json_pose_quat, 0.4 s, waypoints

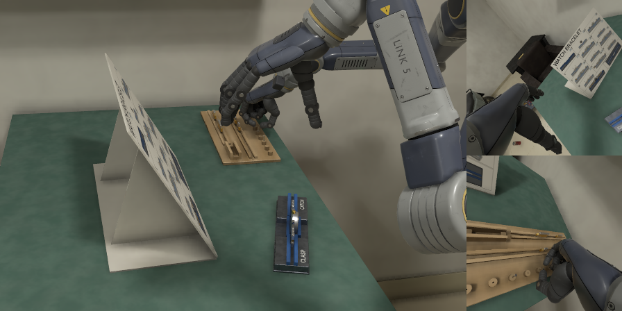R 528 -361 25, -1 -3 -100, 95 -32 0, 3, tips 18 34 107, 18 60 108, 6 43 74, -10 41 65, -21 39 60. L 437 321 342, 0 0 -100, -100 0 0, 96, tips 15 12 123, 21 -106 124, 4 -106 125, -13 -107 122, -28 -104 102. Base. Camera 370 1132 676, 13 -89 -44, -99 -16 3
{"right": {"position": [0.528, -0.361, 0.025], "rotation": [0.010, 0.811, 0.585, -0.014], "gripper": 0.003, "thumb": [0.018, 0.034, 0.107], "index": [0.018, 0.060, 0.108], "middle": [0.006, 0.043, 0.074], "ring": [-0.010, 0.041, 0.065], "little": [-0.021, 0.039, 0.060]}, "left": {"position": [0.437, 0.321, 0.342], "rotation": [0.000, -0.707, 0.707, -0.001], "gripper": 0.096, "thumb": [0.015, 0.012, 0.123], "index": [0.021, -0.106, 0.124], "middle": [0.004, -0.106, 0.125], "ring": [-0.013, -0.107, 0.122], "little": [-0.028, -0.104, 0.102]}, "base": [0.000, 0.000, 0.000]}

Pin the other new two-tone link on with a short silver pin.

{"right": {"gripper": 0.000, "thumb": [0.018, 0.038, 0.107], "index": [0.019, 0.053, 0.108], "middle": [0.006, 0.044, 0.074], "ring": [-0.010, 0.041, 0.066], "little": [-0.021, 0.039, 0.059]}, "left": {"position": [0.437, 0.320, 0.342]}}
